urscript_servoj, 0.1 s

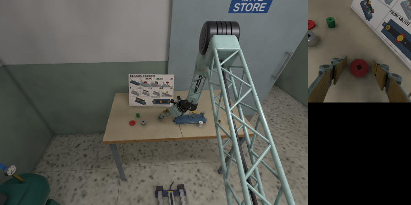R joints 7 62 104 109 36 20, 930 78 830, 45 51 -73, 74 -67 0, 74. Torso joints 230. Camera 66 205 1670, 78 -5 -63, -6 -100 0
servoj([0.1249, 1.0808, 1.8151, 1.9076, 0.6350, 0.3488])
rq_move(148)
set_torso([0.230])

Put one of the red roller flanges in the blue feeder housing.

servoj([0.1245, 1.0807, 1.8159, 1.9117, 0.6345, 0.3451])
rq_move(184)
